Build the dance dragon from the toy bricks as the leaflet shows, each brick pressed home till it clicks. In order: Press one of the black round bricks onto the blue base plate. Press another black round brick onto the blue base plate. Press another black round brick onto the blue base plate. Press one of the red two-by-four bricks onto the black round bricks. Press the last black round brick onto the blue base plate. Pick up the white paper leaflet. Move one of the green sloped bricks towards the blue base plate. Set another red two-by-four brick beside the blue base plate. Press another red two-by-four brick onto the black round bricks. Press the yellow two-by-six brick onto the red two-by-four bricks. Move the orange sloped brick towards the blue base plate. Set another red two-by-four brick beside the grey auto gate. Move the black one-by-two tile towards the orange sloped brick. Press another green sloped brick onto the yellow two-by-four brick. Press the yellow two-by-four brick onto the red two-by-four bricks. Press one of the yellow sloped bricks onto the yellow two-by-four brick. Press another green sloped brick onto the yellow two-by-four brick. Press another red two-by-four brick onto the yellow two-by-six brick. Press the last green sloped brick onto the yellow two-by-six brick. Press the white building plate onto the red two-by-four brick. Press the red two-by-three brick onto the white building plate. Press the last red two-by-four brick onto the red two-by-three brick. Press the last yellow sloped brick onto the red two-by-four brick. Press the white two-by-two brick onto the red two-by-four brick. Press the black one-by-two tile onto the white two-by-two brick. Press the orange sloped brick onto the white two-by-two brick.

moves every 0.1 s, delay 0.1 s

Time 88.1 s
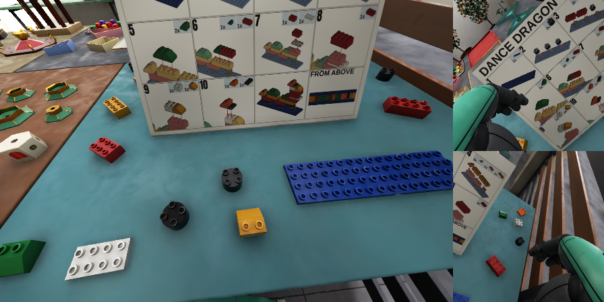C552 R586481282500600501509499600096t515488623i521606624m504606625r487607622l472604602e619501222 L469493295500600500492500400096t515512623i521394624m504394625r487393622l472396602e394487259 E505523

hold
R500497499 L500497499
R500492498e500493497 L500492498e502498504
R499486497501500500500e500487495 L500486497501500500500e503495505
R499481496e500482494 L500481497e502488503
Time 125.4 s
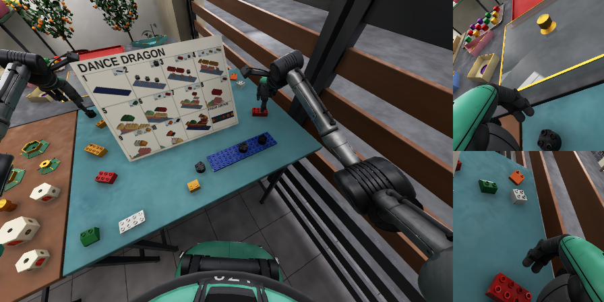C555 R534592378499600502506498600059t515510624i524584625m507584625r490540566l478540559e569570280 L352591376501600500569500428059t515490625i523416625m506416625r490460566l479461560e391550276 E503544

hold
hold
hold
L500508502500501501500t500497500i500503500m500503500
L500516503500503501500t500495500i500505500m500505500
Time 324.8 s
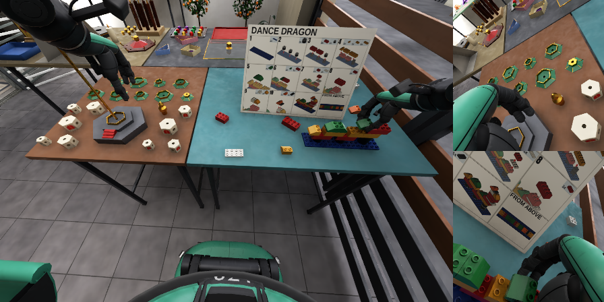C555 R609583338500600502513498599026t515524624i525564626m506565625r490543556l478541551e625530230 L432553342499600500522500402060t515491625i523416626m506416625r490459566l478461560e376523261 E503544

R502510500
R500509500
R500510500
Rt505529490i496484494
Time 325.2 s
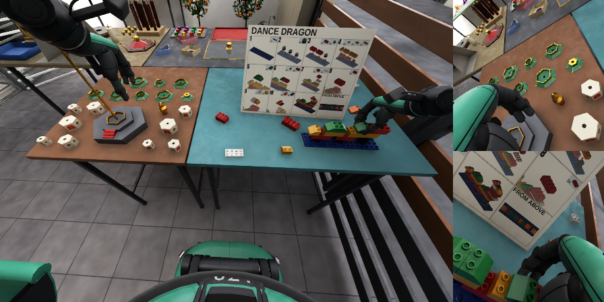C555 R610586338501600502513498599026t514524624i525564626m506565625r490543556l478541551e625530231 L432553342499600500522500402060t515491625i523416626m506416625r490459566l478461560e376523262 E503544

R501507499
R501508499
hold
R501509498
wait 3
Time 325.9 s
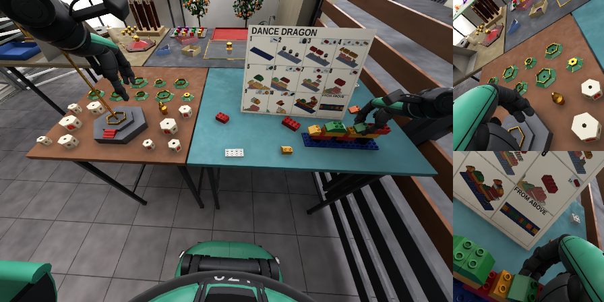C555 R610586338500600503512497599026t514523624i523563625m506564625r490543556l478541551e625530231 L432553342499600500522500402060t515491625i523416626m506416625r490459566l478461560e376523262 E503544

R501510499
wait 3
R501507499t503515497i499492498m500494498
R501504499t500501500i500500501m500499500
R501503500t500499500i500501500m500501500
R500500500t500499500i500501500m500501500
R500487500t500499500i500502499m500502500
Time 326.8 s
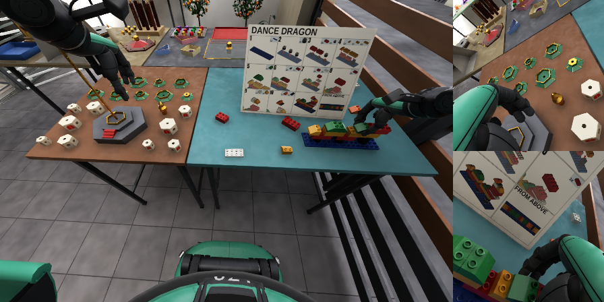C555 R610587338500600502513498599030t514521624i523565626m506566625r490543556l478541551e625530230 L432553342499600500522500402060t515491625i523416626m506416625r490459566l478461560e376523261 E503544

R497472499t500498500i500503500m500503500
R481469497t501493500i500511500m500509500r500499504l500499502
R461476495500499500500t501488500i500515500m500514500r500499503l501498505
R446488495500498500500i500514499m500513500r500498507l500499504
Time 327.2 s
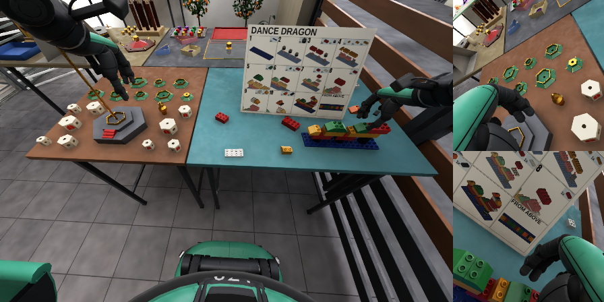C555 R602576337500600502512498599047t514514624i523576626m506576625r490542559l478540554e625529231 L432553342499600500522500402060t515491625i523416626m506416625r490459566l478461560e376523262 E503544

R439499494t500495500m500508500r500500504
R437506493499498500500i501503500r500501503l500500502
R438507492499498500500r500500502
R440507493500498501500m500501500e492512528
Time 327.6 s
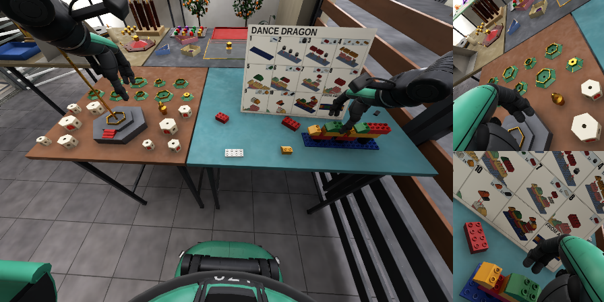C555 R576577334500600502510498600060t514509624i524584625m506583625r490542563l478540557e623534239 L432553342499600500522500402060t515491625i523416626m506416625r490459566l478461560e376523261 E503544

R441508493500498501500l500500502
R443508493500498500500r500499501
R444508493500498500500t501500500r500499501
R444508494500498500500r500499501l501500501
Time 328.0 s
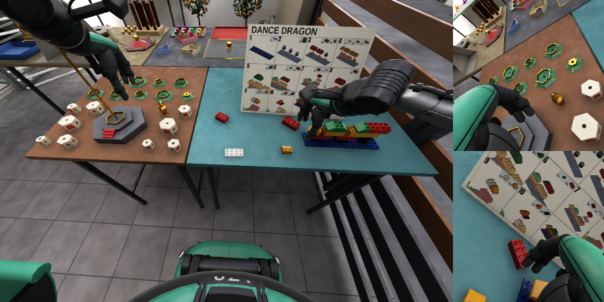C555 R552580332500600502507498600060t515509624i524584625m506584625r490540565l478540559e618540253 L432553342499600500522500402060t515491625i523416626m506416625r490459566l478461560e376523261 E503544

R445508494500498500500r500500501
R445507493500498500500l501499501e471514537
R445507493500498500500e468512536
R445508494500498500500
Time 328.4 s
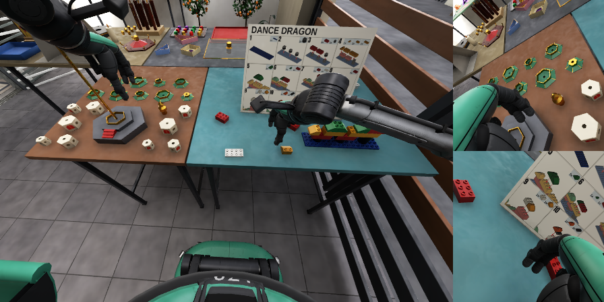C555 R529584329500600502505498600060t515509624i524584625m506584625r490540566l479539560e606546268 L432553342499600500522500402060t515491625i523416626m506416625r490459566l478461560e376523261 E503544

R445509493500498500500
R447510493500498500500
R452511494500498501500
R464512496e471507515
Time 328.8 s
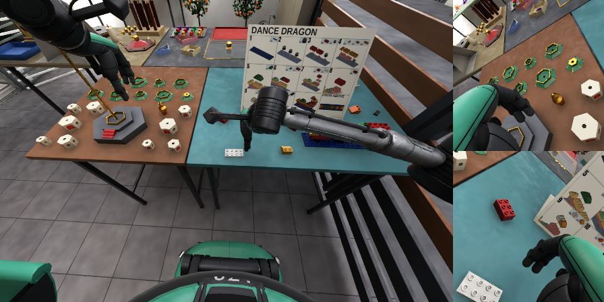C555 R506589327499600501502499600060t515509624i524584625m506584625r490540566l479539560e590553280 L432553342499600500522500402060t515491625i523416626m506416625r490459566l478461560e376523261 E503544

R476512497500499500500
R488507498
hold
hold
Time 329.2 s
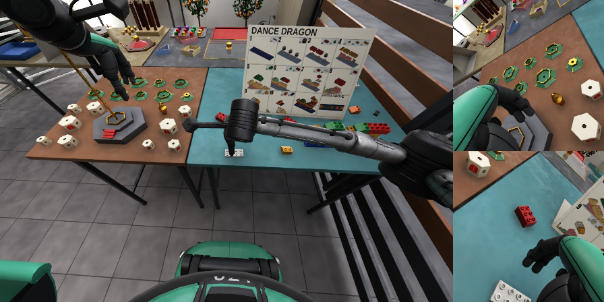C555 R501591326500600501501499600060t515509624i524584625m506584625r490540566l479539560e584554283 L432553342499600500522500402060t515491625i523416626m506416625r490459566l478461560e376523261 E503544

hold
Ri500501500m500499500
Rt500495501i498507501m499489497
Rt500487501i495515501m499468479
Rt500483499i494515499m500463461
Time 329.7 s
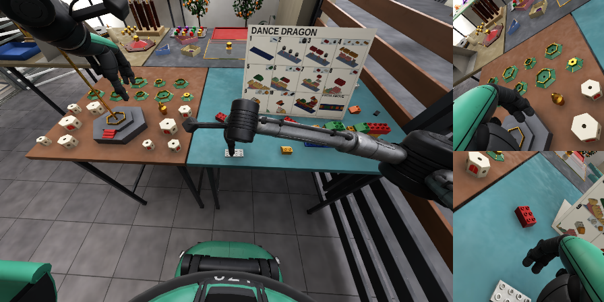C555 R501591326499600501501499600062t515506625i523589626m505576623r490540566l479539560e584554283 L432553342499600500522500402060t515491625i523416626m506416625r490459566l478461560e376523261 E503544

Rt500485498i494513497m501475457
Ri496507497m501491475
Rm501497491
Ri499503499m500500495
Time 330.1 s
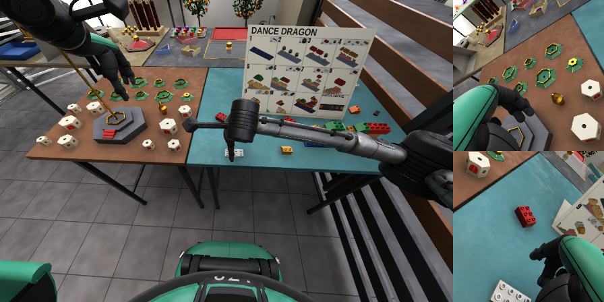C555 R501591326499600501501499600070t515489623i516603625m506543578r490540566l479539560e584554283 L432553342499600500522500402060t515491625i523416626m506416625r490459566l478461560e376523261 E503544

Rt500499500
R500505500t500505501i499494500
R500514499t500511501i500488501
R500516499t500514501i500488501
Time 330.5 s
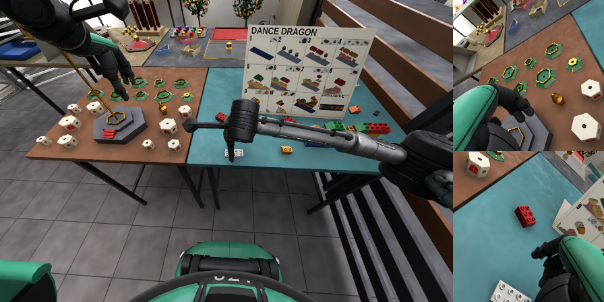C555 R501593327499600501501499600067t515490623i515599625m506544574r490540566l479539560e584555282 L432553342499600500522500402060t515491625i523416626m506416625r490459566l478461560e376523261 E503544

R500509499t500511501i500489493
Ri500488485
Rt500502497i501489483
Rt500506492i500495491
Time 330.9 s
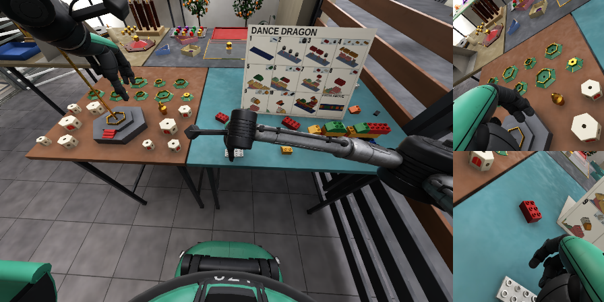C555 R501596326499600501501499600044t515503625i515581614m506544574r490540566l479539560e585556282 L432553342499600500522500402060t515491625i523416626m506416625r490459566l478461560e376523261 E503544

Rt500510484i500496496
Rt500510484i500498499
Rt500507493i500499499
R501502500t499498502i500499500
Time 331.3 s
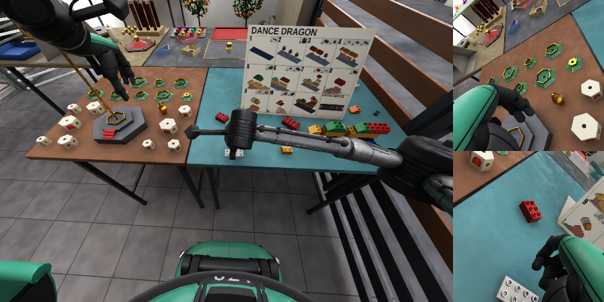C555 R501596326499600501501499600030t516515609i516576608m506544574r490540566l479539560e585556282 L432553342499600500522500402060t515491625i523416626m506416625r490459566l478461560e376523261 E503544

R501509500t500502498
R502516500t501504497i501495499m500500499r500500499l500500499
R501517500t500499499i500500499m501500500r500500499
R500516500t501501498i500501500m500500501r500500501
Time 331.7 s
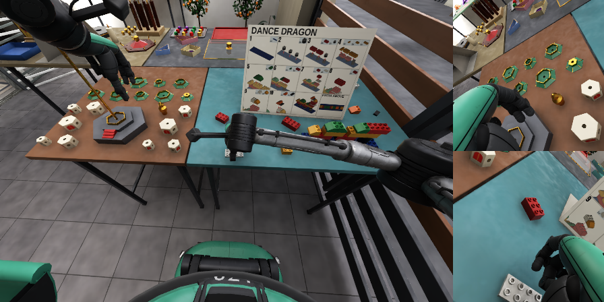C555 R502601326499600501501499600026t516518608i517573607m506544574r490540566l479539559e585558280 L432553342499600500522500402060t515491625i523416626m506416625r490459566l478461560e376523261 E503544

R500513500m500500501r500500501
R500510500l500500501
R500507500
R500505499
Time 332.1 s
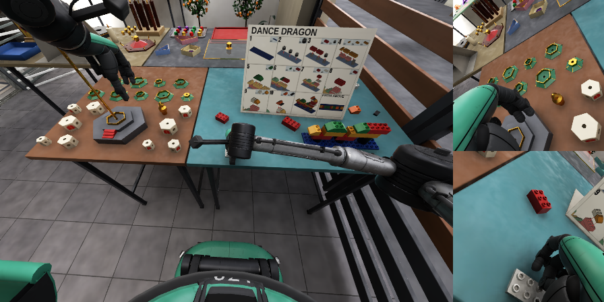C555 R502606327499600501501499600026t517518606i516575607m506544575r490540566l479539560e585560279 L432553342499600500522500402060t515491625i523416626m506416625r490459566l478461560e376523261 E503544

hold
hold
hold
Rt500503500i500496500
Rt500504500i500495500
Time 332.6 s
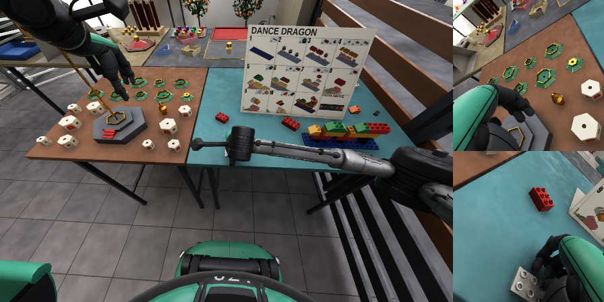C555 R502607326499600501501499600026t517518606i516575607m506544575r490540566l479539560e585560279 L432553342499600500522500402060t515491625i523416626m506416625r490459566l478461560e376523261 E503544

hold
Rt500503500i500495500
Ri500495500
Ri500495500
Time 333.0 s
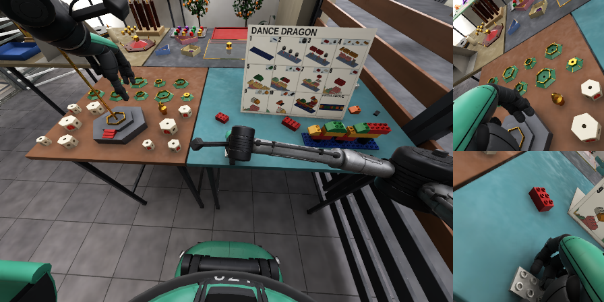C555 R502607326499600501501499600019t517523606i517569608m506544574r490540566l479539560e585560279 L432553342499600500522500402060t515491625i523416626m506416625r490459566l478461560e376523261 E503544

Rt501503500i501495500
Ri500497499m500500499r500500499l500500499
Rt500506498i501494497m500500497r500500497l501500498
Rt500506498l501500497
R500500500t500508497i501491496m500500497r500500497
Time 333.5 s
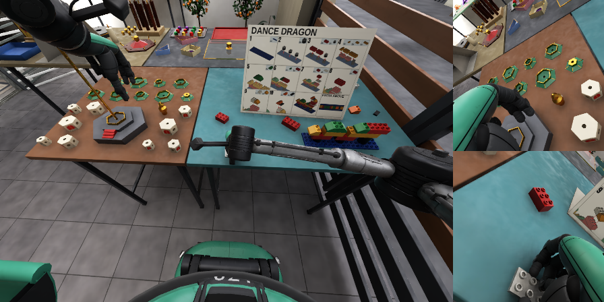C555 R502607326499600501501499600016t517525607i517567608m506544572r490540564l479539558e585560279 L432553342499600500522500402060t515491625i523416626m506416625r490459566l478461560e376523261 E503544

R500497500i502490496m500500497r500500497l500500498
R500492500t500509497i502489496m500500497l500501498e501494503
R500480500i502489495m500500497r500501498l500501498
R505470501t501510496i502488495m500500497r500501498l500501498
